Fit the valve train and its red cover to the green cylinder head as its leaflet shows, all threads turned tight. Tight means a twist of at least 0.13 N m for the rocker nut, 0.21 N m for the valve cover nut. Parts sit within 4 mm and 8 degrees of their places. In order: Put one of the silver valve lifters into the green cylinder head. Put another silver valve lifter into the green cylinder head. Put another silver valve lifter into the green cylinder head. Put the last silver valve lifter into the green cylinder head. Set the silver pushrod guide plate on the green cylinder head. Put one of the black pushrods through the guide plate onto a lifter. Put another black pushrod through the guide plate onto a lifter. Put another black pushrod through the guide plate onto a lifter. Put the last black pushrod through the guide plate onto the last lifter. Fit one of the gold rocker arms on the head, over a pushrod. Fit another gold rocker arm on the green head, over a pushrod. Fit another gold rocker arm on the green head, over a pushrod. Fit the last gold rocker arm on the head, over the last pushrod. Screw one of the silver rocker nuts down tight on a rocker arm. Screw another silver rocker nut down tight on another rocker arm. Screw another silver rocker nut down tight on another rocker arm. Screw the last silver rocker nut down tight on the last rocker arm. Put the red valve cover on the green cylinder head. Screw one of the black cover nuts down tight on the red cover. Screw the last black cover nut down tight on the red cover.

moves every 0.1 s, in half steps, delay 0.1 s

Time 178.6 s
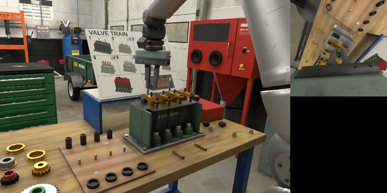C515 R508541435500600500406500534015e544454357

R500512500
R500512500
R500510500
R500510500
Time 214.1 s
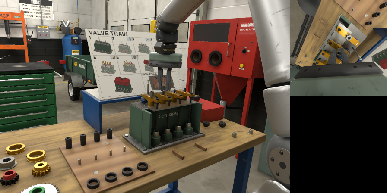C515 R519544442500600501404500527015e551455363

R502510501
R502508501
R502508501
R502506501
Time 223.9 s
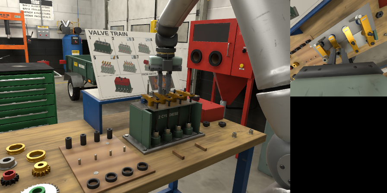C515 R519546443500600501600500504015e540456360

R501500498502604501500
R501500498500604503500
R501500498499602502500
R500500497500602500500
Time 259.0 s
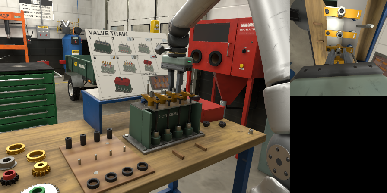C515 R531546450500600500425500567025e556457369

R500500500500436500500
R500500500500470500500
R500500500500490500500
hold
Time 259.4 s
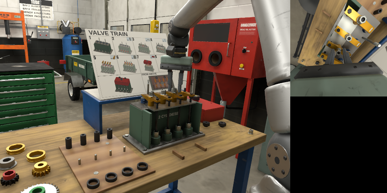C515 R531546450500600500405500531025e558457369

hold
R500500500500500500474
hold
hold
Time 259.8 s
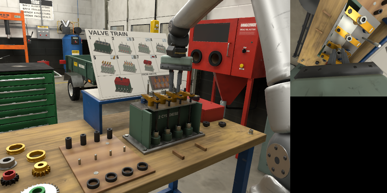C515 R531546450500600500405500531015e558457369

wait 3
R500500500500544500500
R500500500500590500500
R500500500500602500500
R500500500500602500500
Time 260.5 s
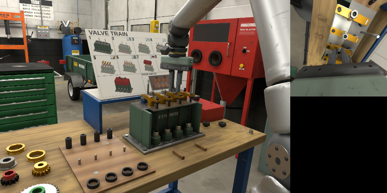C515 R531546450500600500421500561015e557457369

R500500500500604500500
R500500500500602500500
R500500500500602500500e476500492
R500500500500604500500
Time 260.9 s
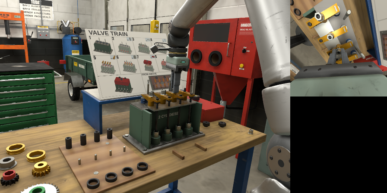C515 R531546450500600500487500599015e553457368

R500500500500604500500
R500500500500602500500
R500500500500602500500
R500500500500604500500
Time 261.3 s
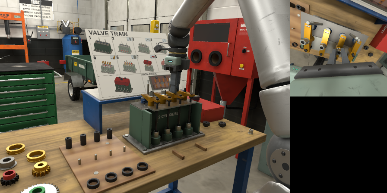C515 R531546450500600500562500578015e548457367

R500500500500604500500
R500500500500602500500
R500500500500602500500
R500500500500604500500
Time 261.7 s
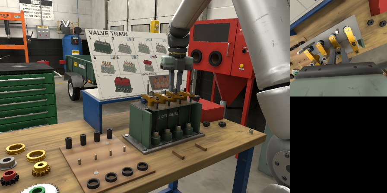C515 R531546450500600500599500510015e544458366

R500500500500604500500
R500500500500604500500
R500500500500604500500
R500500500500602500500
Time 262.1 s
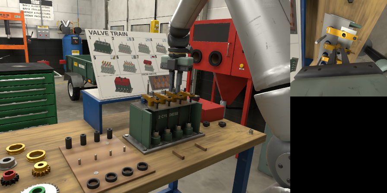C515 R531547450500600500576500436015e540458365

R500500500500602500500
R500500500500604500500
R500500500500604500500
R500500500500602500500
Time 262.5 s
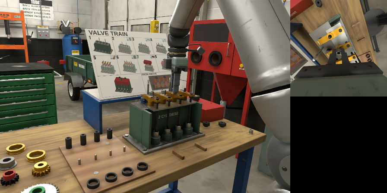C515 R531547450500600500507500400015e535459364

R500500500500602500500
R500500500500596500500e467512497
R500500500500564500500
R500500500500530500510
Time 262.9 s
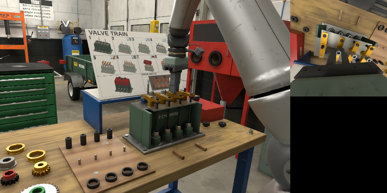C515 R531547450500600500436500423015e529461363

R500500500500510500500
R500500500500494500500
R500500500500454500500
R500500500500414500500
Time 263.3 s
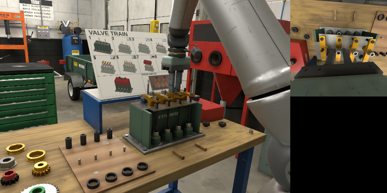C515 R530547450500600500427500431025e528462363

R500500500500396500500
R500500500500392500500
R500500500500394500500
R501500498500394500500
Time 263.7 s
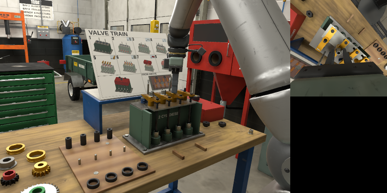C515 R530547450500600500493500400025e534460364

R501500498500392500500
R500500500500392500500
R500500500500394500500
R500500500500394500500
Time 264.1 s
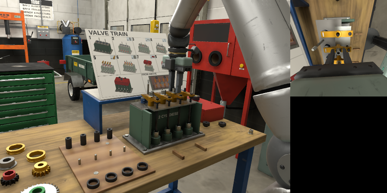C515 R531547450500600500568500427025e539458365

R500500500500394500500
R500500500500394500500
R500500500500392500500
R500500500500392500500
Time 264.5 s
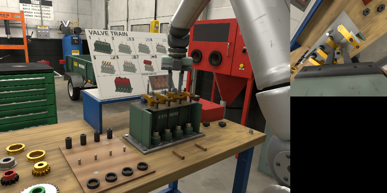C515 R531547450500600500600500500025e544457366

R500500500500394500500
R502500501500394500500
R500500500500394500500
R500500500501392498500
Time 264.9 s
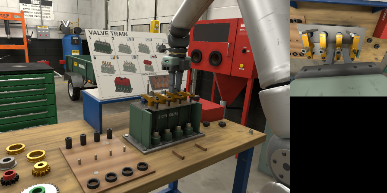C515 R531547450500600500567500574025e549457367

R500500500501392498500
R500500500500400500500
R500500500500434500500
R500500500500470500500
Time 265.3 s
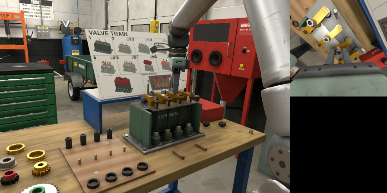C515 R531547450500600500493500600025e552457368

hold
R500500500500498500500
R500500500500500500474
hold
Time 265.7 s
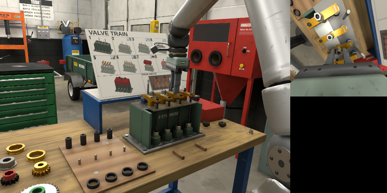C515 R531547450500600500479500598025e553457368

hold
hold
R500500500500508500500
R500500500500546500500
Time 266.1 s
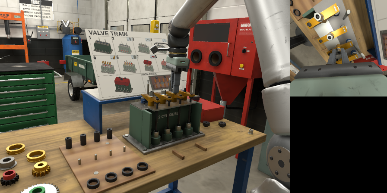C515 R531547450500600500480500598015e553457368

R500500500500586500500
R500500500500602500500
R500500500500604500500
R500500500500606500500
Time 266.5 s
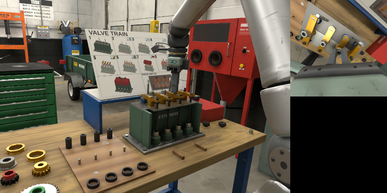C515 R531547450500600500542500591015e550457367

R500500500500606500500
R500500500500606500500
R500500500500606500500
R500500500500606500500
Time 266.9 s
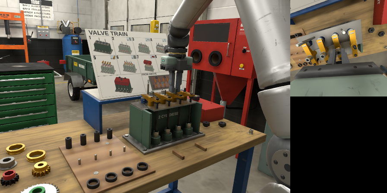C515 R531547450500600500595500531015e546457366

R500500500500604500500
R500500500500604500500e474504495
R500500500500606500500
R500500500500606500500
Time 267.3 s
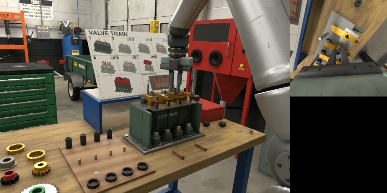C515 R531547450500600500588500452015e542458365

R500500500500606500500
R500500500500606500500
R500500500500602500500
R500500500500588500500
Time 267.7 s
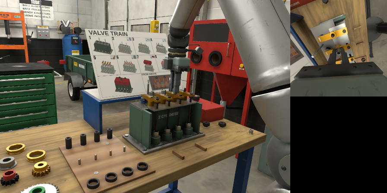C515 R531547450500600500525500403015e537459365

R500500500500570500500
R500500500500540500500
R500500500500514500500
hold
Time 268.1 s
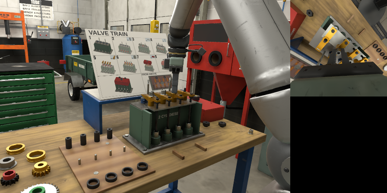C515 R531547450500600500484500401015e534460364

hold
R500500500500502500510
hold
hold
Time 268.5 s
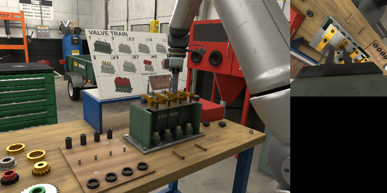C515 R531547450500600500483500402025e533460364

hold
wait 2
R504480501500498500500
R513460500500494500500
R544466496500474500500
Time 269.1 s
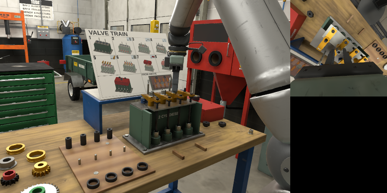C515 R531544450500600500484500401025e534460364

R573486493500450500500
R593496493500438500500
R596498493500434500503
R599500492500434500500
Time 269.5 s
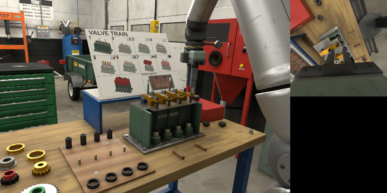C515 R548540449500600500522500402026e542456362

R599504495500434500500
R597510498500434500500
R592518502500432500500
R586526506501432498500
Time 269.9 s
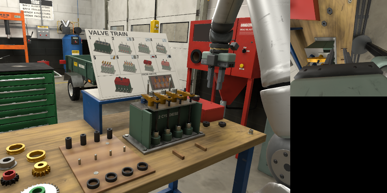C515 R570542448499600500567500426028e552455363

R583534510501434498500
R579542515498434499500
R577550518498434499500
R572558525500432500500
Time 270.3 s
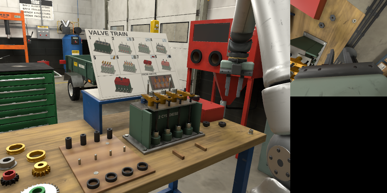C515 R588550451500600500595500469028e559458370

R568564527502432501500
R565570530501434498500
R564570529501434498503
R564570529500434500500
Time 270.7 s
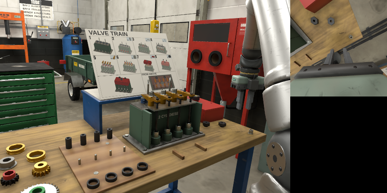C515 R603565457500600500598500520028e569465381

R564566529500438500500
R550556523503448500500
R535540517503462500500
R518518509501480498500
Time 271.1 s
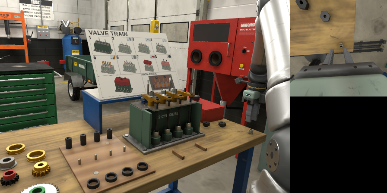C515 R615579462500600500581500559031e580475390

R505506504
hold
R500500500
R500502500
R500514500500502500500
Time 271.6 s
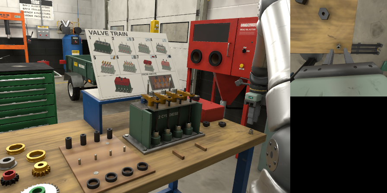C515 R617580463500600500577500564031e582477392

R501530498500506500500
R501536498
R498536499
R500534500500502500500
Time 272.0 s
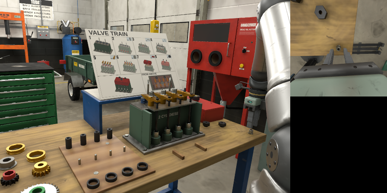C515 R617585463500600500579500562031e583480393

R500530500
R500516500
R500504500500500500468
hold
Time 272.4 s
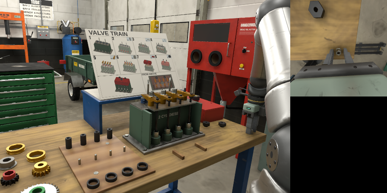C515 R617591463500600500579500561031e583482395

hold
hold
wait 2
R498496499
R498476499
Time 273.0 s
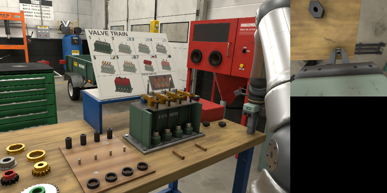C515 R617591463500600500579500561015e583482395

R491454498500494500500
R468440499500472500500
R444436497500448500500e473460469
R431432495500436500500
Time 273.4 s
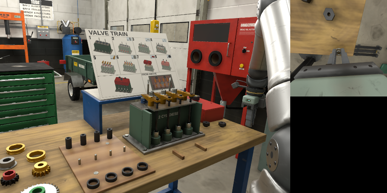C515 R612581462500600500569500572015e582477392

R426430494499432502500
R424428495499432502500
R421430495500432500500
R419432494500432500500
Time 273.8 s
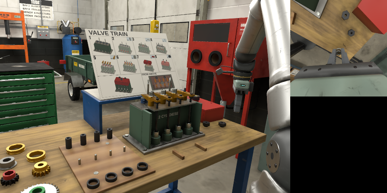C515 R595565461500600500524500597015e576468383

R418436495500432500500
R415440496500432500500
R414444494498432499500
R414452494497432500500
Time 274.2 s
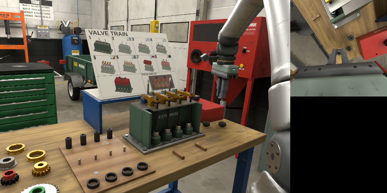C515 R577551460500600500471500596015e571462376

R414458494499430502500
R409462494502430501500
R408464492500432500500
R409470494500436500500
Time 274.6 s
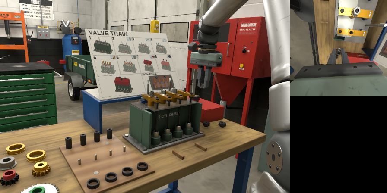C515 R557542458500600500426500567015e567459372

R420478496500446500500
R448498496499464502500
R478520499499482502500
R496518502
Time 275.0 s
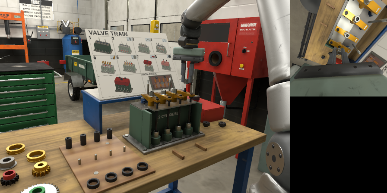C515 R542539457500600500407500537015e564459372

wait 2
R501500498
hold
R500504500
R500508500501500498500
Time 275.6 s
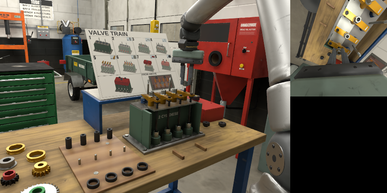C515 R542541457500600500407500536015e564459373

R498510499
R498510499
R500510500
R500510500
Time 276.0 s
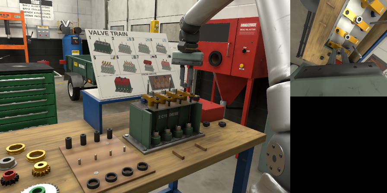C515 R542543457501600500407500536015e564459373

R500510500
R500512500
R500510500
R500508500
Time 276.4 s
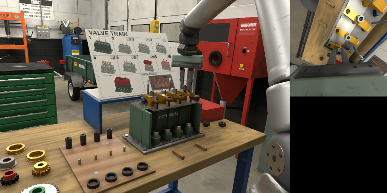C515 R542545457501600500407500536015e564460373

R501506498
hold
R500500500
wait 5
R501500498500544500500
R501502498500588500500
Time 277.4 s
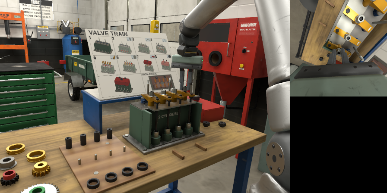C515 R542546457500600500407500536015e564460374

R501502498500602500500
R501502498500604500500
R501502498500604500500
R501502498500604500500
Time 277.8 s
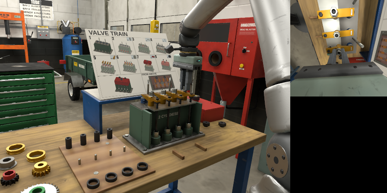C515 R542546457500600500454500589015e560460373

R501502498500604500500
R501502498500604500500
R501502498500604500500
R501502498502604501500
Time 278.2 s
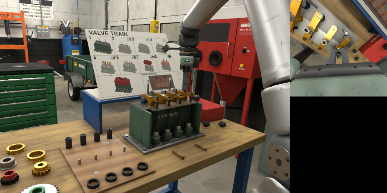C515 R542546458500600500532500595015e555460372

R501502498502604501500
R501502498500604500500
R501502498500604500500
R501502498500606500500
